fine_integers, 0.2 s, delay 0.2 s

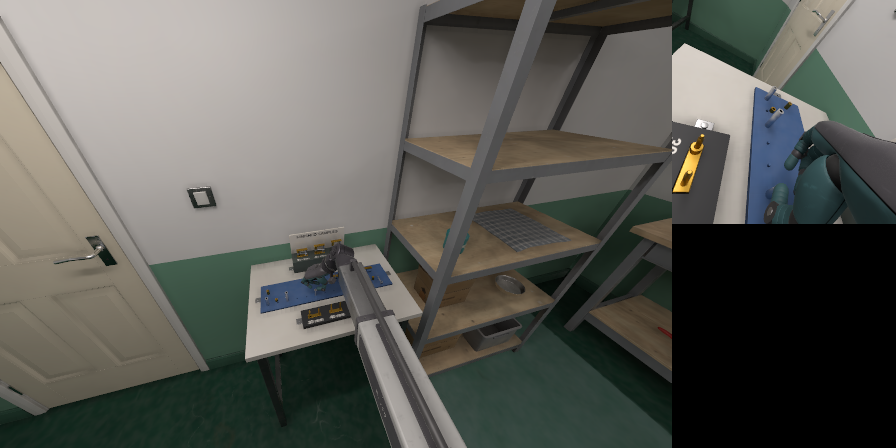R 675 326 55, 0 -1 -100, 16 99 0, 4, tips 17 31 104, 18 64 104, 6 35 86, -9 31 78, -18 32 70. Base. Camera 43 180 783, 84 8 -53, 9 -100 0
67485,32602,5515,2546,31271,-80,411,1748,3082,10437,1802,6437,10444,634,3550,8646,-862,3143,7828,-1827,3242,6992,0,0,0

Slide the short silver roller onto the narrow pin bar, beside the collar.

69756,32515,4972,2542,31239,-89,415,1744,3096,10390,1782,6357,10426,625,3584,8716,-888,3134,7781,-1814,3254,7038,2,2,0
